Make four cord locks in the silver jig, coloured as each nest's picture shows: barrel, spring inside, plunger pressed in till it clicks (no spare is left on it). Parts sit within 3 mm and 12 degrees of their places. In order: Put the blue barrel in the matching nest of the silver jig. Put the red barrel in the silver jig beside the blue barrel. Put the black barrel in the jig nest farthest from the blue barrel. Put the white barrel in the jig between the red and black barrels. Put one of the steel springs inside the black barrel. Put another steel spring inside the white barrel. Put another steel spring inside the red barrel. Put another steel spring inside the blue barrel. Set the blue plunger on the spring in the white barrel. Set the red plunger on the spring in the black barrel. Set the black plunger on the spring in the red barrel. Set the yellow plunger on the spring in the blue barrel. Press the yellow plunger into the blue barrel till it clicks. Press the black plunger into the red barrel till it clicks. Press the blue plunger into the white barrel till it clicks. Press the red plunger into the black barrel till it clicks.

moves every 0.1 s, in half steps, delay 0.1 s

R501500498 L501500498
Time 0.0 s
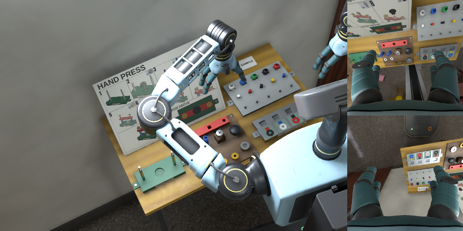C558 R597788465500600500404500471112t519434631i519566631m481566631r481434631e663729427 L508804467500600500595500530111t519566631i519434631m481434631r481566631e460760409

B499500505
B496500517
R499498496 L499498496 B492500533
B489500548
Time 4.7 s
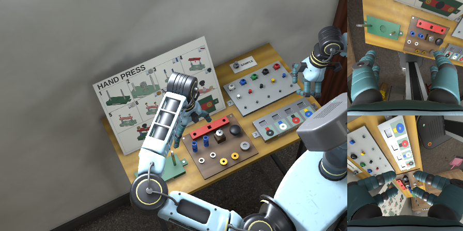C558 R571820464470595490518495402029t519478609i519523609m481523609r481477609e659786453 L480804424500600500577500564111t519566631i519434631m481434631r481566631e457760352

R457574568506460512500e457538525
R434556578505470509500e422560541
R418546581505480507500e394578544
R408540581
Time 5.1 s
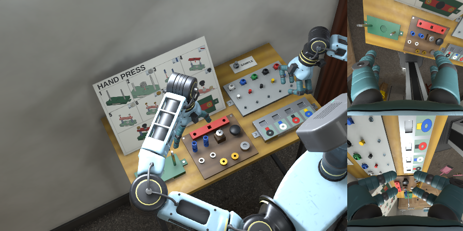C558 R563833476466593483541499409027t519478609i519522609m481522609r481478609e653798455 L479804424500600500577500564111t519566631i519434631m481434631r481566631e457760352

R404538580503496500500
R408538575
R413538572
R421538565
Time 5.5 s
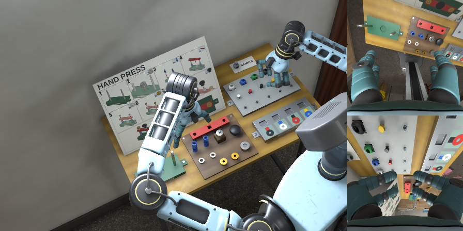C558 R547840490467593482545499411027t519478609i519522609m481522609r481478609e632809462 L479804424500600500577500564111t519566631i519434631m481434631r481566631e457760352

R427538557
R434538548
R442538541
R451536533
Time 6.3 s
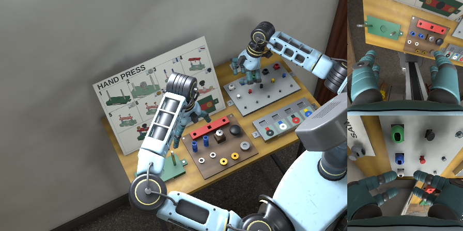C558 R526853503467593483545499411027t519478609i519522609m481522609r481478609e605809465 L479804424500600500577500564111t519566631i519434631m481434631r481566631e457760351

R485514506
hold
hold
hold
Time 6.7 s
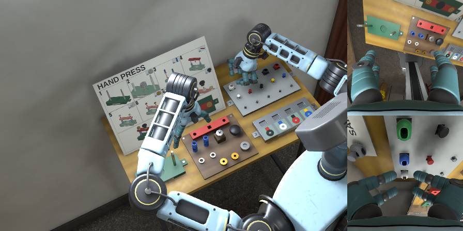C558 R524856504467593483544500410027t519478609i519522609m481522609r481478609e601809464 L479804424500600500577500564111t519566631i519434631m481434631r481566631e457760351

hold
hold
hold
R502498497
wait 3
R501506498
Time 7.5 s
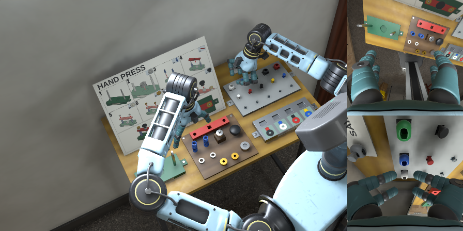C558 R524856504467593484544500410027t519478609i519522609m481522609r481478609e601809464 L479804424500600500577500564111t519566631i519434631m481434631r481566631e457760351

R501514498
R501526498
R503534500
R503532500
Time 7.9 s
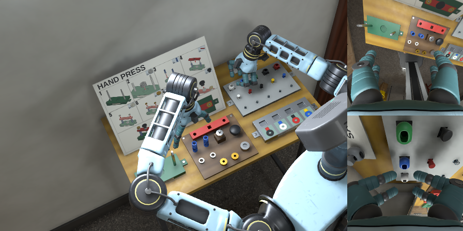C558 R524858504467593483544500410027t519478609i519522609m481522609r481478609e601810464 L479804424500600500577500564111t519566631i519434631m481434631r481566631e457760351

R503526500
hold
hold
hold
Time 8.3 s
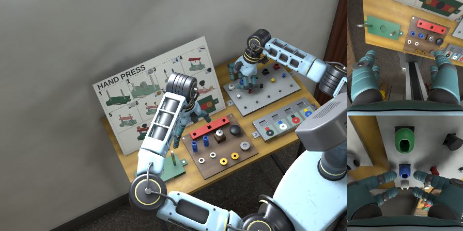C558 R524863505467593483544500410027t519478609i519522609m481522609r481478609e600811463 L479804424500600500577500564111t519566631i519434631m481434631r481566631e457760351

hold
R501500498t500505500i500495500m500495500r500505500
R501502498
R500502497t500505500i500495500m500495500r500505500
Rt500501499i500499499m500499499r500501499
Rt500502499i500497499m500497499r500503499
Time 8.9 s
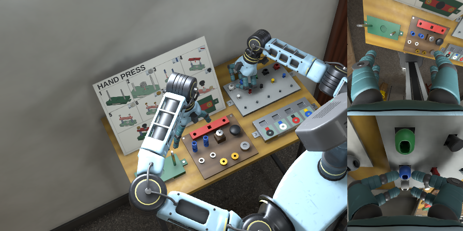C558 R524864505467593484544500410018t519483609i519518609m481518609r481482609e600811463 L479804424500600500577500564111t519566631i519434631m481434631r481566631e457760351

R501496498
R501486498
R504474495
R517458488502502501500i500498499
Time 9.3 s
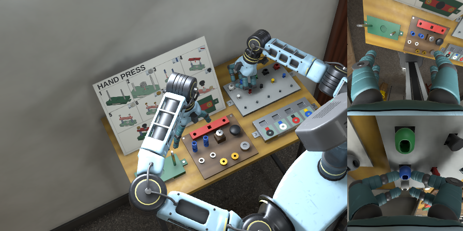C558 R524863505467593484544500410016t519484608i519516609m481515608r481485608e600811463 L479804424500600500577500564111t519566631i519434631m481434631r481566631e457760351

R535450479t500502500
R565460462503500502500m500499500r500501500e586518494
R592476445505500504500
R612490433508500503500
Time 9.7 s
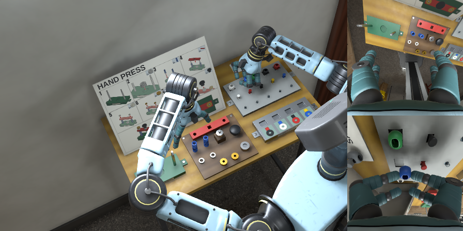C558 R527857503466593485543501410016t519484609i519516609m481515608r481485608e609811464 L479804424500600500577500564111t519566631i519434631m481434631r481566631e457760351

R619496426509498505500
R621500424509498505500
R621502424509498505500
R619502426508498503500
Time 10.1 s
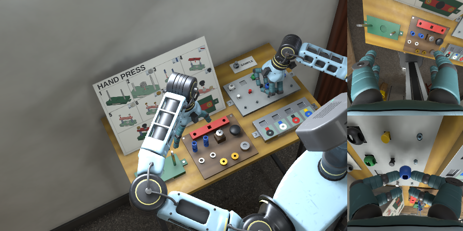C558 R548855491463592491542509410015t519485609i519516609m481514608r481486608e636812458 L479804424500600500577500564111t519566631i519434631m481434631r481566631e457760351

R616502431508498503500
R595506437506498502500
R572512444506496502500e523270513
R547518460e485326519
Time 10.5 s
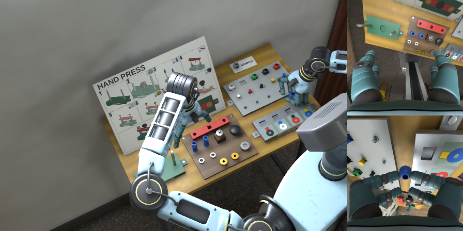C558 R568856480460592497542515410015t519485609i519516609m481514608r481486608e659788452 L480803424500600500577500564111t519566631i519434631m481434631r481566631e457760352

R530522475502498501500e481406511
R517518488502500501500e493472502
hold
hold
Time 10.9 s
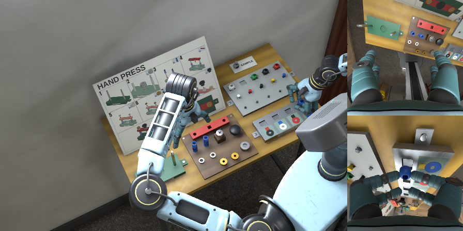C558 R574859475460592498543517411015t519485609i519516609m481514608r481486608e657766455 L479804424500600500577500564111t519566631i519434631m481434631r481566631e457760352

hold
hold
R498506499502500501500
R498510499503500502500
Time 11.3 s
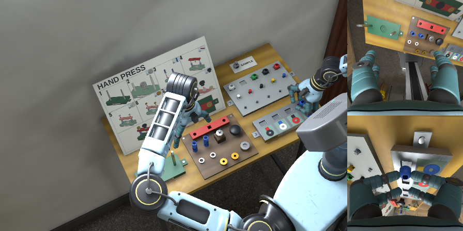C558 R575860475459591499543518411015t519485609i519516609m481514608r481486608e657766455 L479804424500600500577500564111t519566631i519434631m481434631r481566631e457760352

R500510497
hold
R501504498492500497500
R500502500483500492500
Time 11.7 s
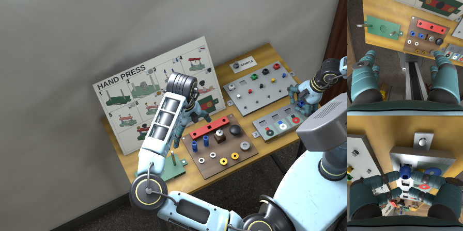C558 R575861475459591499543519412015t519485609i519516609m481514608r481486608e657768455 L479804424500600500577500564111t519566631i519434631m481434631r481566631e457760352

R499502502477500487500
R502502501476500489500
R503502500483500492500
R501500498
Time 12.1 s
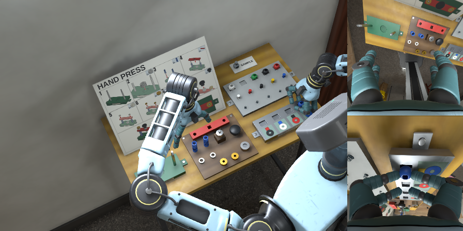C558 R574862475464593489543506410015t519485609i519516609m481514608r481486608e660784452 L479804424500600500577500564111t519566631i519434631m481434631r481566631e457760352

hold
hold
hold
hold
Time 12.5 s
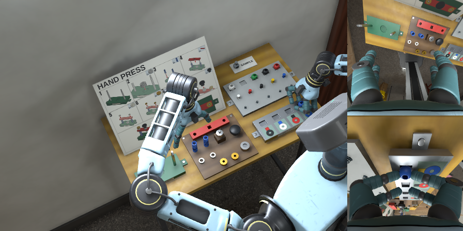C558 R575862475466593485544502410015t519485609i519516608m481514608r481486608e660789451 L479804424500600500577500564111t519566631i519434631m481434631r481566631e457760352

Rt500501499i500499500
Rt500500499i500501500
Rt500498500i500502500m500502500r500498500
R501496496t500495500i500504500m500505500r500495500
R502488497t500494500i500506500m500507500r500493500
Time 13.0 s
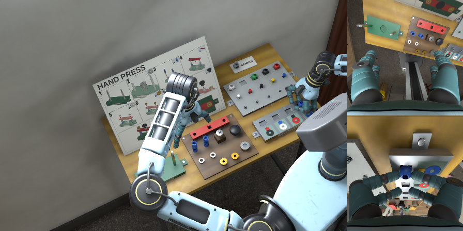C558 R574862475465593486544502410018t519484609i519518609m481515608r481485608e660789451 L479804424500600500577500564111t519566631i519434631m481434631r481566631e457760352

R500478500i500504500
R495468516t500498500m500504501r500496501
R488464534
R479470562498502499500
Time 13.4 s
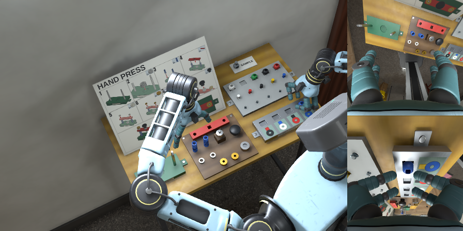C558 R574859476466593486544502410027t519478609i519522609m481521608r481479608e660787452 L479804424500600500577500564111t519566631i519434631m481434631r481566631e457760352

R470480583
R461490601
R455496609
R454498614
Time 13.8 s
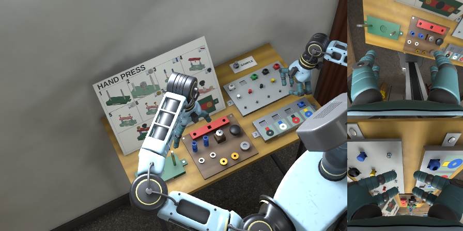C558 R569855492466593485543501410027t519478609i519522609m481521609r481479609e652802454 L479804424500600500577500564111t519566631i519434631m481434631r481566631e457760352

R455498612501500498500
R457502609501500498500
R461508601
R471522579
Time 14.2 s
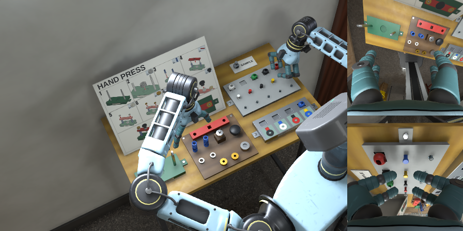C558 R561856511466592483543499410027t519478609i519522609m481521609r481479609e632809461 L479804424500600500577500564111t519566631i519434631m481434631r481566631e457760352

R479534555
R489538530
R497532513
R500520503
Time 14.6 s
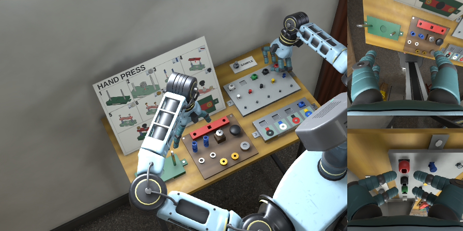C558 R558861521466593483543500410027t519478609i519522609m481521609r481479609e619808465 L479804424500600500577500564111t519566631i519434631m481434631r481566631e457760351

hold
R501502498500500500500
hold
hold
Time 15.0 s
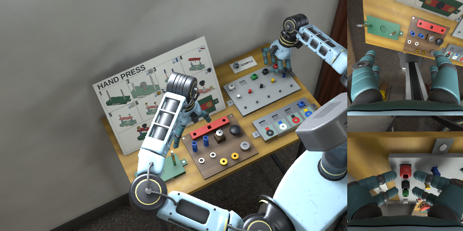C558 R558863521466593484543500410027t519478609i519522609m481521609r481479609e618808465 L479804424500600500577500564111t519566631i519434631m481434631r481566631e457760351

R501498496
hold
hold
hold
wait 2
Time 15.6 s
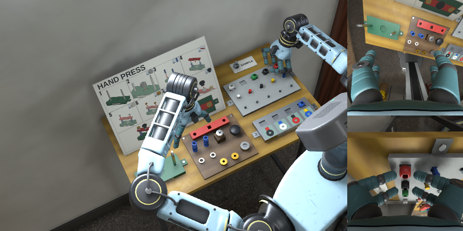C558 R558863521466593484543500410027t519478609i519522609m481521609r481479609e618808465 L479804424500600500577500564111t519566631i519434631m481434631r481566631e457760351

R500498497
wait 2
R498498496t500505500i500495500m500495500r500505500
R498500496
Rt500505500m500495500r500505500
Rt500501500i500500501m500499500r500501500
Rt500502499i500498499m500497499r500503499
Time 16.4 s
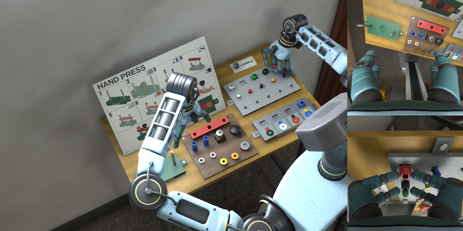C558 R557863521466593484543500410018t519483609i519518609m481517609r481483609e617808465 L479804424500600500577500564111t519566631i519434631m481434631r481566631e457760351

Ri500497499
R501488496
R501476496m500498499r500502499
R502460484502500501500
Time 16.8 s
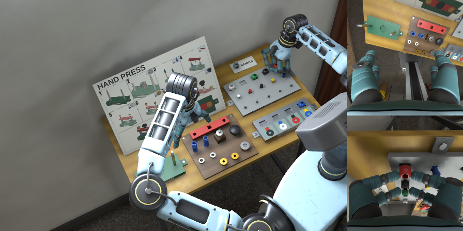C558 R557863521466593484543500410016t519484608i519516608m481515608r481485608e618808465 L479804424500600500577500564111t519566631i519434631m481434631r481566631e457760351

R503452467t500502500
R507458437504500501500
R511472409506500502500e585514470
R512486385508500503500i500498499m500499500r500501500e598512460
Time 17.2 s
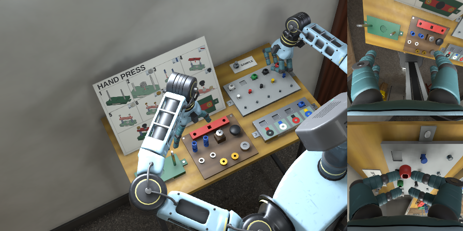C558 R558856515466593486543502410015t519485609i519516609m481514608r481486608e624808464 L479804424500600500577500564111t519566631i519434631m481434631r481566631e457760351

R513494373508500506500e600502457
R513500367508500506500
R511502366508498506500
R512502369508498506500
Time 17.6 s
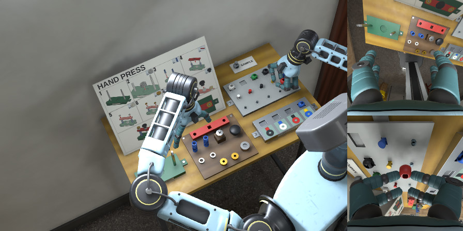C558 R560855497464593492542508410015t519485609i519516609m481513608r481487608e642808457 L479804424500600500577500564111t519566631i519434631m481434631r481566631e457760352

R511504376506498505500
R509510392506498505500
R507516414506498505500t500502499
R505522442i500498500
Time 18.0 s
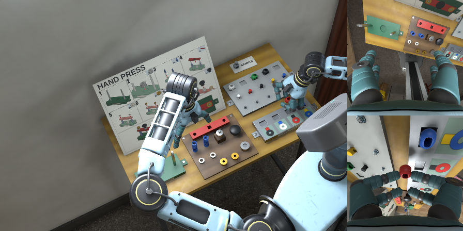C558 R562856476461592497542515411015t519485609i519516609m481513608r481487608e655800452 L479804424500600500577500564111t519566631i519434631m481434631r481566631e457760352

R503522467
R502516484502500501500
Rt500501499
R501502496500500500500i500498499m500501501r500499501
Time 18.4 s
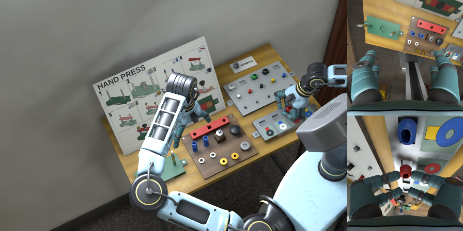C558 R562860469460591499542517411015t519485609i519517609m481513608r481487608e658798450 L479804424500600500577500564111t519566631i519434631m481434631r481566631e457760352

hold
Rt500501500
hold
R500500500498500499500
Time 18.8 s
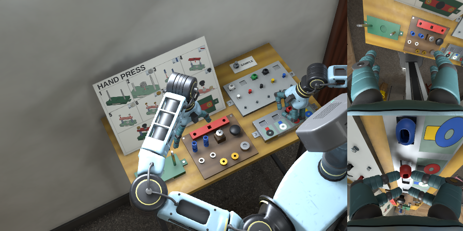C558 R562860469460591498543517411015t519485609i519517610m481514608r481486608e658798450 L479804424500600500577500564111t519566631i519434631m481434631r481566631e457760352

R499506502492500497500
R500508500489500494500
hold
R501504496491500495500
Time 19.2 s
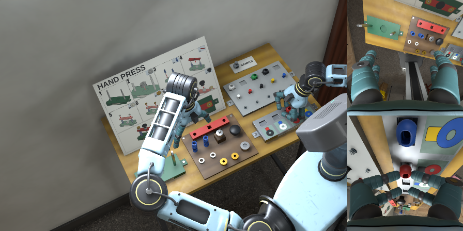C558 R562861469461592494543513411015t519485609i519517610m481514609r481486609e657800450 L479804424500600500577500564111t519566631i519434631m481434631r481566631e457760352

R501502498487500494500
R500502500479500491500
R499504502476500489500
R499502502480500490500
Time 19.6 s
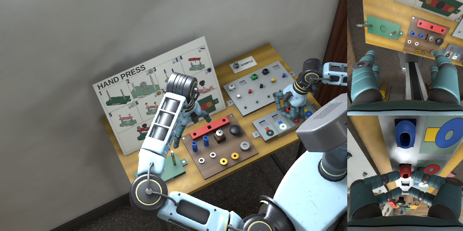C558 R562862469465593486543503410015t519485609i519517610m481514609r481486609e654804451 L479804424500600500577500564111t519566631i519434631m481434631r481566631e457760352

R500500500488500493500
hold
hold
hold
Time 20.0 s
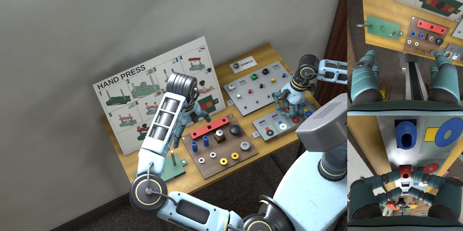C558 R562862469469593479543494410015t519485609i519517610m481514609r481486609e651807452 L479804424500600500577500564111t519566631i519434631m481434631r481566631e457760352

Rt500500499i500499499
R500496497t500500499
Rt500499500i500501500m500501500r500499500
Rt500497500i500503500m500504500r500496500
R500488497t500495500i500506500m500506500r500494500
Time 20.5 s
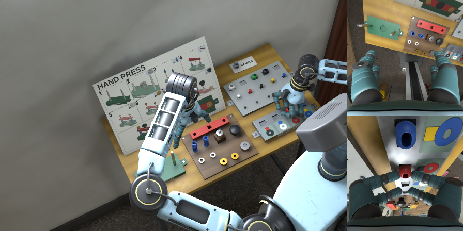C558 R562862469469593479543494410016t519484609i519517609m481514609r481486609e650807452 L479804424500600500577500564111t519566631i519434631m481434631r481566631e457760352

R499478502t500494500i500506500m500507500r500493500
R495468516t500496500i500503499
R488466534502500501500
R479472562
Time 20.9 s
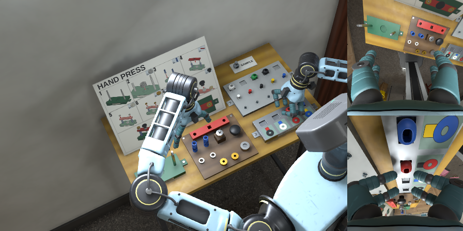C558 R562859470469593479543494410027t519479609i519523609m481520609r481480609e650806453 L479804424500600500577500564111t519566631i519434631m481434631r481566631e457760352

R472484585503500502500i500499500
R465492602504500501500
R462496610504500501500
R460498616506500502500
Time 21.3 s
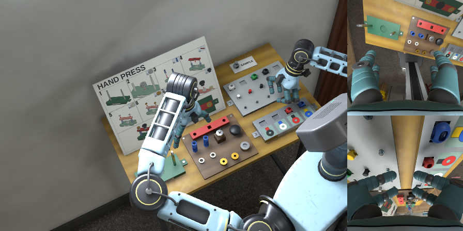C558 R557855483468592480543495410027t519478609i519522609m481522609r481478609e642810456 L479804424500600500577500564111t519566631i519434631m481434631r481566631e457760352

R460498616506500502500
R461504611507500501500
R465510602507502501500
R474524579
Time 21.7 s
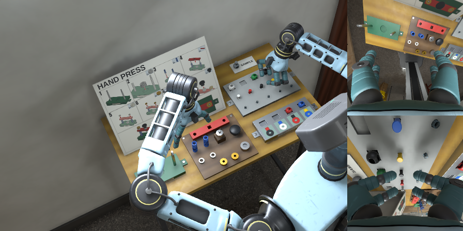C558 R551855501467592481544497410027t519478609i519521609m481522609r481478609e625811462 L479804424500600500577500564111t519566631i519434631m481434631r481566631e457760352

R482534555
R491536528504500501500
R497532513
R500520503
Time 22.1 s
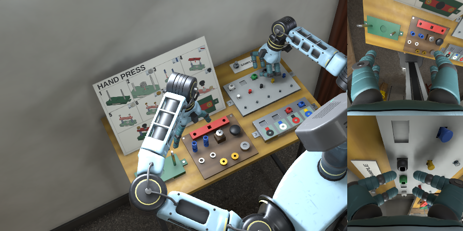C558 R546860515467593482543499410027t519478609i519521609m481522609r481478609e614809465 L479804424500600500577500564111t519566631i519434631m481434631r481566631e457760351

hold
hold
hold
hold
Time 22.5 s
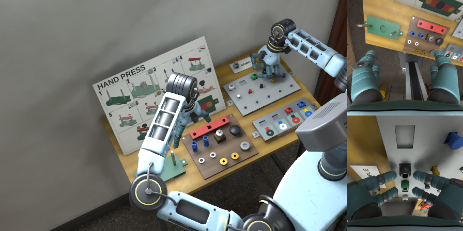C558 R546863515466593484543500410027t519478609i519521609m481522609r481478609e613810465 L479804424500600500577500564111t519566631i519434631m481434631r481566631e457760351

R501500498t500505500i500495500m500495500r500505500
R501502498
Rt500505500i500495500
Rt500501500i500499500m500499500r500501500
Rt500502499i500497499m500498499r500502499
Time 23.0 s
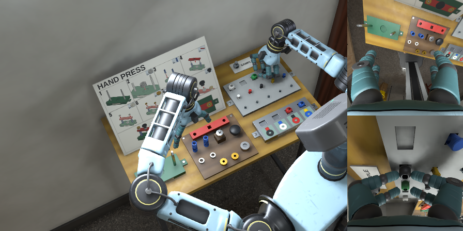C558 R546864516466593484543500410018t519483609i519517609m481518609r481482609e613810465 L479804424500600500577500564111t519566631i519434631m481434631r481566631e457760351

R501496496m500498499r500502499
R501488496
R501474493
R498458480502500501500m500499500r500501500
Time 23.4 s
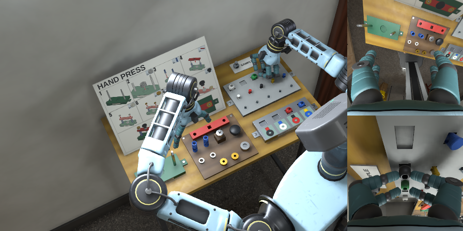C558 R546863515466593484543500410016t519484608i519516609m481516608r481484608e613810465 L479804424500600500577500564111t519566631i519434631m481434631r481566631e457760351

R495450458r500501500
R491460424504500501500m500499500e548516484
R486474395506500502500i500498499e558526475
R485488374508500503500
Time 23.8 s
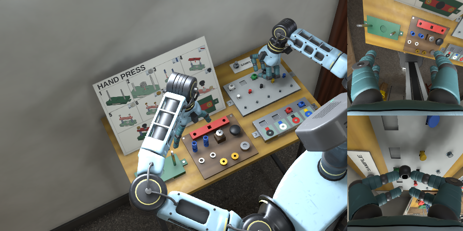C558 R545856507466593486543502410016t519484608i519516609m481515608r481485608e619810464 L479804424500600500577500564111t519566631i519434631m481434631r481566631e457760351

R482496364508500506500
R482500358508500506500
R482500358508498506500
R482502361508498506500
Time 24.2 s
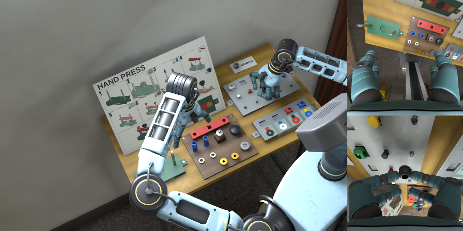C558 R542855485463593492542509410016t519484608i519516609m481515608r481485608e630814459 L479804424500600500577500564111t519566631i519434631m481434631r481566631e457760352

R483504367508498506500
R485508384506500505500
R486514405506500505500
R491520437505500504500
